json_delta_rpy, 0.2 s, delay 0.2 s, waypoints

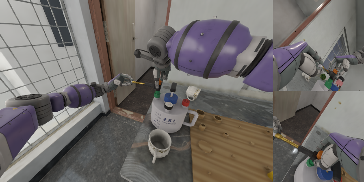R 622 116 220, 0 0 -100, 100 -1 0, 18, tips 14 31 123, 24 63 125, 7 64 124, -10 43 55. L 618 267 209, -2 -100 2, -87 0 -49, 5, tips 15 -35 124, 24 -55 125, 6 -54 125, -10 -40 64. Base. Head 25 32. Camera 203 38 441, 77 36 -53, 43 -90 0

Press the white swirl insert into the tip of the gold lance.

{"right": {"position": {"x": -0.1, "y": 0.1, "z": 0.0}, "rotation": {"roll": 0.0, "pitch": 0.1, "yaw": -0.9}, "grip": 0.04, "thumb": {"thumb_x": 4.3, "thumb_y": 32.0, "thumb_z": -14.1}, "index": {"index_x": -2.4, "index_y": -15.6, "index_z": -5.4}, "middle": {"middle_x": -1.5, "middle_y": -14.3, "middle_z": -6.0}, "ring": {"ring_x": 0.0, "ring_y": 0.0, "ring_z": -0.1}}, "left": {"position": {"x": 0.1, "y": 2.2, "z": 0.0}, "grip": 0.00, "thumb": {"thumb_x": 0.9, "thumb_y": -9.9, "thumb_z": -2.9}, "index": {"index_x": -1.4, "index_y": 5.9, "index_z": -1.8}, "middle": {"middle_x": -0.2, "middle_y": 4.9, "middle_z": -2.4}, "ring": {"ring_x": 0.0, "ring_y": 0.0, "ring_z": -3.0}}, "base": {"forward": -0.2, "left": 0.2, "turn_left": 0.0}, "head": {"pan": -0.1, "tilt": 0.0}}
